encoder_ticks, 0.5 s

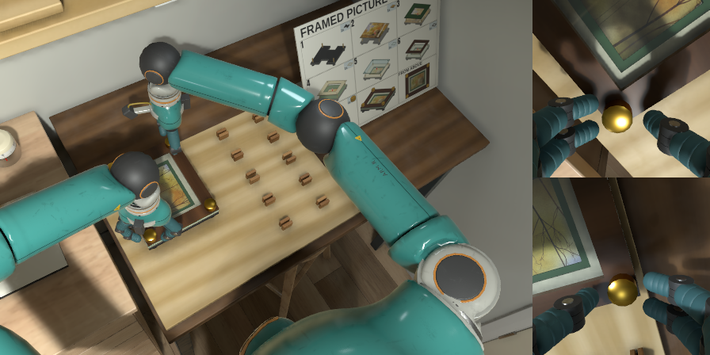R joints 107 29 -63 51 81 -95 57, 638 -60 874, 0 1 -100, 97 -24 0, 35, tips 0 -27 146, 12 25 147, -12 25 147. L joints 125 52 -99 107 -78 71 -52, 464 73 871, 1 1 -100, -63 -77 -1, 35, tips 0 26 145, 12 -26 147, -12 -25 146. Torso joints 405. Base. Camera 107 139 1728, 36 -33 -87, -54 -83 10
3262,2383,1328,2631,2968,972,2699,35,0,-27,146,12,25,147,-12,25,147,3468,2638,927,3267,1158,2853,1460,35,0,26,145,12,-26,147,-12,-25,146,405,0,0,2048

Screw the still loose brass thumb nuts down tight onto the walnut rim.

3275,2384,1292,2616,2999,988,1924,35,0,-27,145,12,26,147,-12,25,147,3507,2631,871,3261,1187,2814,2216,35,0,26,145,12,-26,147,-12,-25,147,407,0,0,2048
